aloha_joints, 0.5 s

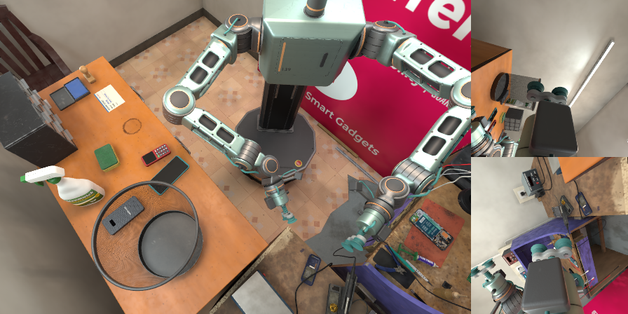R joints 92 32 71 101 11 35 18, 675 -38 956, 78 47 -41, -37 -19 -91, 40. L joints 110 29 53 83 -23 12 23, 769 73 1158, 76 -65 4, 0 6 100, 40. Torso joints 648. Camera 845 -197 1821, -40 -3 -91, -7 100 -1
[1.924, 0.511, 0.923, 1.444, -0.393, 0.206, 0.405, 1.00, 1.610, 0.552, 1.241, 1.771, 0.193, 0.614, 0.313, 1.00, 0.648]

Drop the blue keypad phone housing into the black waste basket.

[1.924, 0.511, 0.923, 1.445, -0.394, 0.206, 0.404, 1.00, 1.599, 0.169, 1.327, 1.303, 0.437, 0.498, 0.450, 1.00, 0.649]
